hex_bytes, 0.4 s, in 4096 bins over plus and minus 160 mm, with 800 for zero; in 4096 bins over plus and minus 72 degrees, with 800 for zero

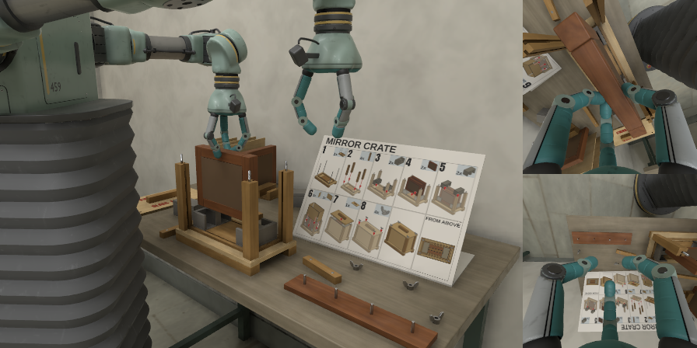R 114 101 674, 0 100 0, -30 0 95, 41, tips 0 -28 146, 25 14 146, -25 14 147. L -85 202 960, -3 100 -4, -69 -5 -73, 20, tips 0 27 147, 8 -11 141, -7 -12 141. Base. Camera 1261, 0 26 97, 100 1 0

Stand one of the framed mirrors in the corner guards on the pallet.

800800800800800800B6A80080080080080080080080080080280183C800800800F63800800800800800800800800800800800800
